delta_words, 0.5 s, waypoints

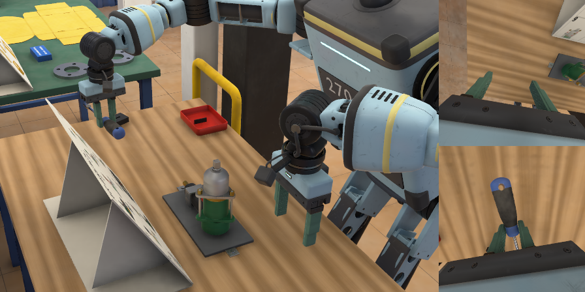R -292 770 1406, 3 100 -4, -82 0 -57, 26. L 142 635 804, -1 100 0, -45 -1 89, 80. Base. Camera 849, 1 51 86, 100 -2 0

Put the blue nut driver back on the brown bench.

R left 2 down 4 away 2 tipaway 0 close 26 L right 1 down 4 near 1 tipaway 0 B501500500
